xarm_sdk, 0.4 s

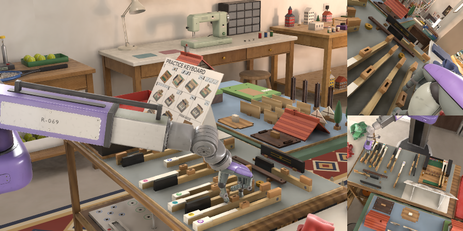R 671 -262 48, -1 0 -100, 99 11 -1, 19, tips 15 21 122, 15 74 123, 6 36 87, -8 32 79, -18 32 70. Base. Camera -21 -1326 714, 41 86 -31, 90 -44 -4
arm.set_servo_cartesian([670.6, -262.4, 48.1, -179.7, -0.1, 96.0])
arm.set_gripper_position(177)
arm.move_thumb(15.1, 20.7, 121.8)
arm.move_index(15.2, 73.8, 123.2)
arm.move_middle(6.1, 36.3, 86.8)
arm.move_ring(-8.3, 31.9, 78.6)
arm.move_little(-17.9, 32.4, 70.4)
base.move(0.0, 0.0, 0.0)

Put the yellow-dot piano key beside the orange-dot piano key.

arm.set_servo_cartesian([670.8, -262.4, 47.9, -179.8, -0.1, 96.0])
arm.set_gripper_position(87)
arm.move_thumb(15.1, 26.6, 121.9)
arm.move_index(15.2, 67.0, 122.3)
arm.move_middle(6.0, 36.4, 86.9)
arm.move_ring(-8.3, 31.8, 78.1)
arm.move_little(-17.7, 32.9, 70.4)
base.move(-0.2, 0.2, 0.0)
